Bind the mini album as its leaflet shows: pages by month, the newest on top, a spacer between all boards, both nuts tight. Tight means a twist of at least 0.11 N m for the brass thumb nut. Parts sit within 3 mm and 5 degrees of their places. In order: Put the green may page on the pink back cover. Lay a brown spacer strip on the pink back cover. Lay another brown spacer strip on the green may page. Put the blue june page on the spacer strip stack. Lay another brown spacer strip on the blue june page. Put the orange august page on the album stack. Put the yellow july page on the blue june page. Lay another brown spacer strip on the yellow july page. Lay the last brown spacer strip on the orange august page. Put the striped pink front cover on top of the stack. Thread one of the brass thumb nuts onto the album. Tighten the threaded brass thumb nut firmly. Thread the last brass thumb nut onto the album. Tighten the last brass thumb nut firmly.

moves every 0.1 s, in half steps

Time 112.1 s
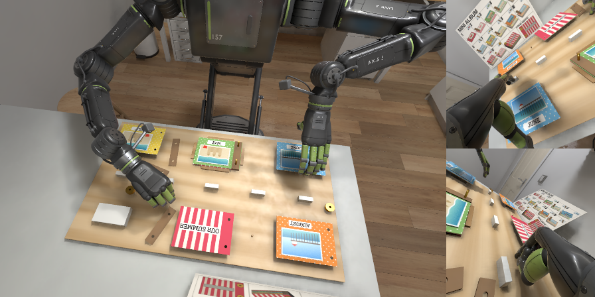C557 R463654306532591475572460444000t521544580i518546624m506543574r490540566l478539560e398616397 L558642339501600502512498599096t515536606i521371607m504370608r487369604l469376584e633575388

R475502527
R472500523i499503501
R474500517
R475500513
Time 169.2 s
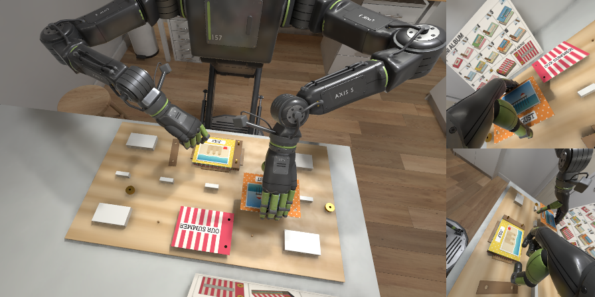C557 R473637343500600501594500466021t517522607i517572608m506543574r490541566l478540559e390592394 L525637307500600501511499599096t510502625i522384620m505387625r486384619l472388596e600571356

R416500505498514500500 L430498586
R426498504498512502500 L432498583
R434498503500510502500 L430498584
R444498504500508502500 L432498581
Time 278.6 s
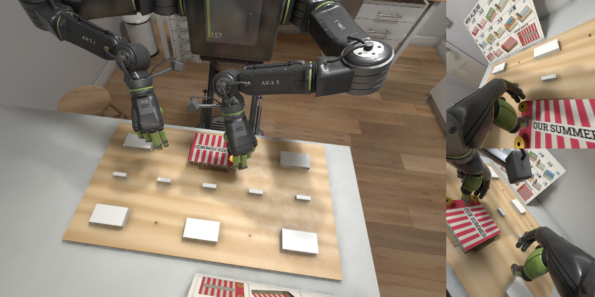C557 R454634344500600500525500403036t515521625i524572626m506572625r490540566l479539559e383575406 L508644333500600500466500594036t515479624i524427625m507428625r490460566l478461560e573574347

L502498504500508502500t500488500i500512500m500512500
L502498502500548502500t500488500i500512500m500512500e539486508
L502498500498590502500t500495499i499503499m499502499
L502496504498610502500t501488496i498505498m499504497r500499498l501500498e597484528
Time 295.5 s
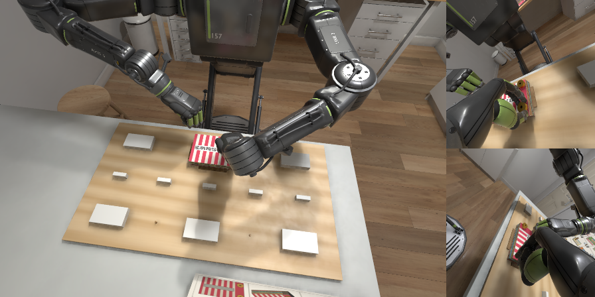C557 R475639359504599487595492470000t521544580i517548625m506543574r490541566l478539560e384574404 L508644333500600500514500401015t515467624i524439625m506436626r490457556l478458550e571587347

R449482471508554501500e482498536
R447488471508554501500e485498532 Lt500479492m500516493
R449490471508552501500 Lt500480492i498509497
R449488469508554501500 Lt499481493m500515493
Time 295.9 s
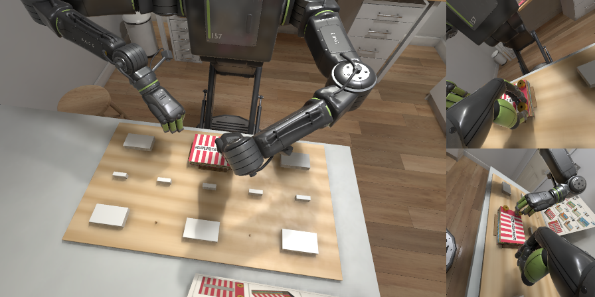C557 R463636353499600493576496435000t521544580i517548625m506543574r490541566l478539560e381574411 L508644333500600500514500401015t515467624i524439625m506436626r490457556l478458550e571587347

R447488469508554499500
R449490471506552497500
R455492475506548497500
R462492478506540499500
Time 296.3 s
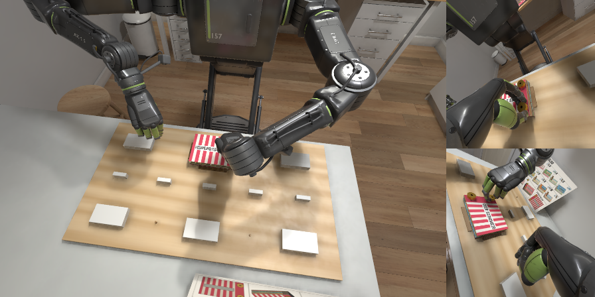C557 R451634347500600499544499410000t521544580i517548625m506543574r490541566l478539560e380575414 L508644333500600500514500401015t515468624i524439625m507436626r490457556l478458550e571587347

R479494488502522500500
Lt500480492m499516493
R502498502
hold
Lt500479492i498510497
hold
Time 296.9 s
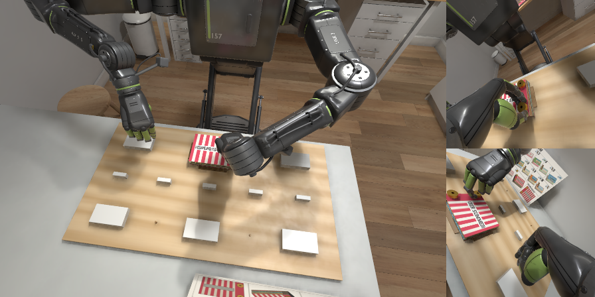C557 R448633345500600500535500406000t521544580i517548625m506543574r490541566l478539560e380575415 L508644333500600500514500401015t515467624i524439625m506436626r490457556l478458550e571587347

Lt500478491i498511496m499517492
hold
hold
L500496502498494500500t500489497i499505499m500509497
L500496504498486500500t501500500i500499500m501500500
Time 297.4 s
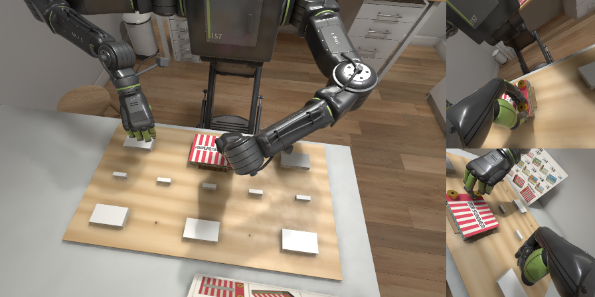C557 R448634345500600500535500406000t521544580i517548625m506543574r490541566l478539560e380575415 L508644333500600500517500401016t515468624i524439625m506436626r490457556l478458550e571587347

L500496504500470500500t500502500i500497500m500498500e526494503
L500496502500452500500t500503500i500496500m500496500
L502496502500426500500t500508500i500490500m499491500r500501502l500501501
L502496502500406500500t500509500i500490500m500492499r500502506l501502505e582494520
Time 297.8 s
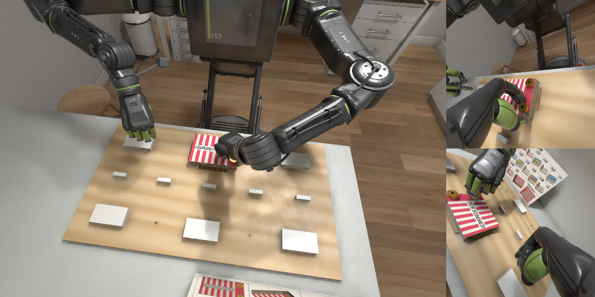C557 R448634345500600500535500406000t521544580i517548625m506543574r490541566l478539560e380575415 L508644333501600499558499419029t515474624i524431625m506429626r490457557l478459551e581586348

R504496504 L504496502500402500500t500506500i500493500m500496499r500501504l501501504
L502496502500406502500i500498500r501503504l501502504
L500498502500412502500i500501500m500501500r500502504l501501504e563474526
L500498502500418502500r500501505
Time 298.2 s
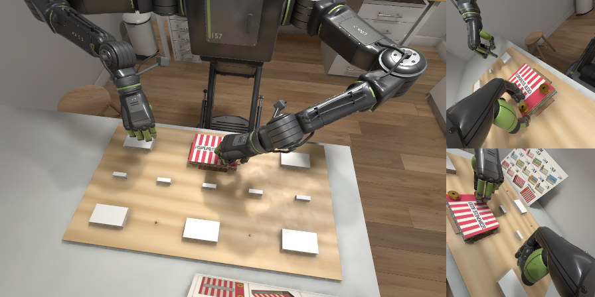C557 R448633345500600500535500406000t521544580i517548625m506543574r490541566l478539560e380574415 L508644333501600500597499475036t515478624i524427625m506427625r490460563l479461557e597582354

L500496502500428502500l500499503
L498496502500436502500l500500501e513448511
L498496502500442500500l500500501
L498496504502446500500e486442501
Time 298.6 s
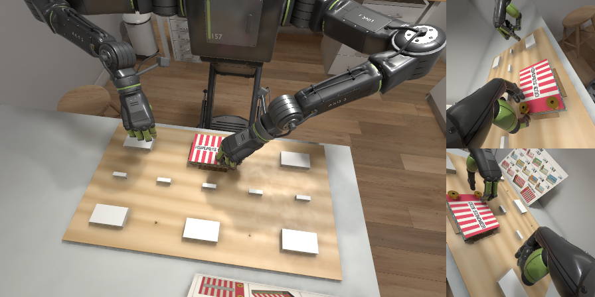C557 R448633345500600500535500406000t521544580i517548625m506543574r490541566l478539560e380575415 L508644333501600500597499524036t515478624i524428625m506428625r490460566l478461559e601571357

L498498504502448500500
L500500502502446500500
L502500502502438500500
L502498502500430500500
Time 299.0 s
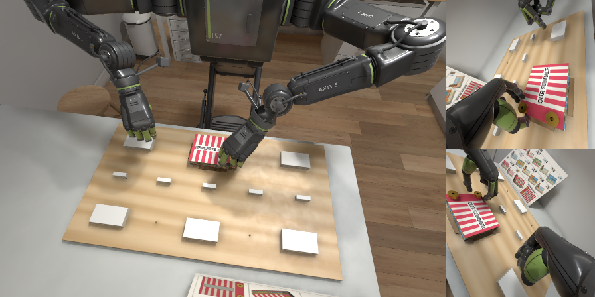C557 R448633345500600500535500406000t521544580i517548625m506543574r490541566l478539560e380575415 L508644333501600501577499563036t515478624i524428625m506428625r490460566l478461559e599568356

L500498500500420500500
L498498498500412498500e447516473
L500500500500404498500
L500500500500398498500e412512469
